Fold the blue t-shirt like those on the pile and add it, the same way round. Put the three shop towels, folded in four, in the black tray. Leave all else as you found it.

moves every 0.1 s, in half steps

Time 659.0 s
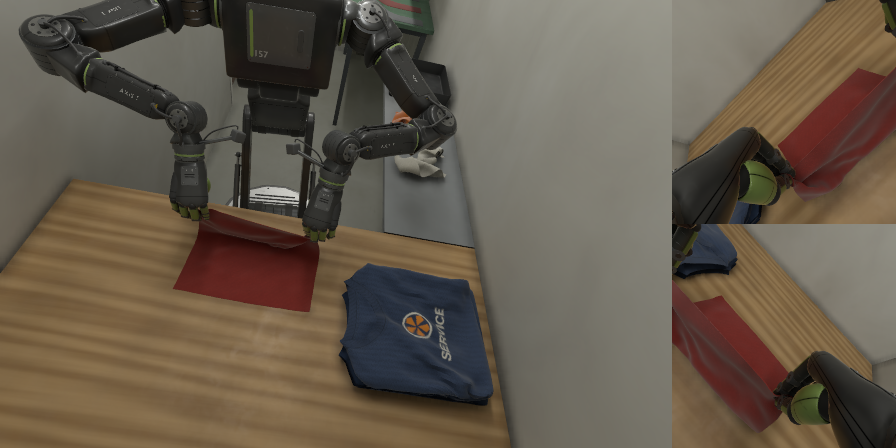C552 R452675381499600509515509401000t515546623i522554627m505549625r487547622l472549609e377611429 L515675375502600509527491596000t513456623i521450625m502450626r487453622l472451609e586630435

R495510474504502500500 L495510474504500498500
R495510474504502500500e511500491 L497510473504498498500
R497510473e514494487 L496512476504500498500
R498514475503500501500e516498487 L498514475504500498500
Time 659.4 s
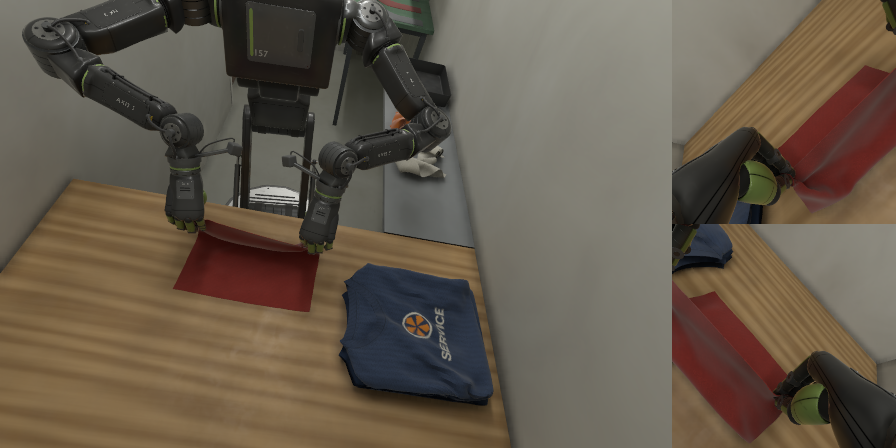C552 R451678375498599512514512402000t515546623i522554627m505549625r487547622l472549609e380611427 L514678369503599512526488596000t513456623i521450625m502450626r487453622l472451609e581630432

R496516476504500500500e515508489 L496516476504500498500
R496514476504502500500 L498514475502500499500
R496514476504502500500 L496516476504500498500
R497516477504500500500 L497518477504500498500
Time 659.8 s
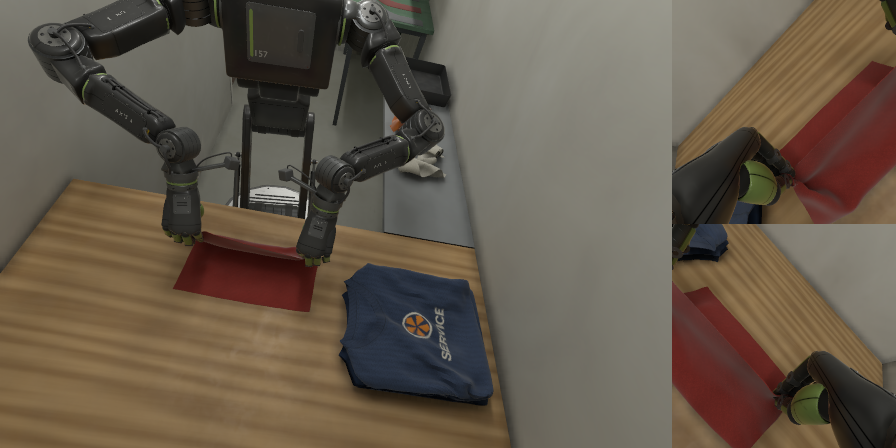C552 R450682369498599516513516402000t515547623i522554627m505549626r487547622l472549609e383612425 L513682363504599515526484595000t513456623i521450625m502450626r487453622l472451609e577631429

R497516477504500500500 L497516477504500498500
R499518477504502500500 L499516477504500498500
R497518477503502501500 L499516477
R498518479503500501500 L498518479502500499500
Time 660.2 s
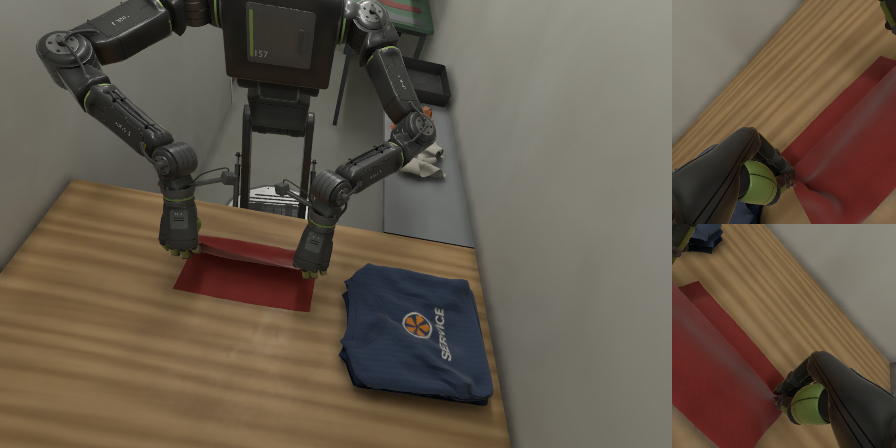C552 R449686364498598519512519403000t515547623i522554627m505549626r487547622l472549609e386614423 L513686357505598518526481595000t513456623i521450625m502450626r487453622l472451609e571632426

R498518479503500501500 L498520481504500498500
R498520479503500501500 L498520479504500498500
R496520480503502501500 L498520479
R497520482504502500500 L498520481502500499500
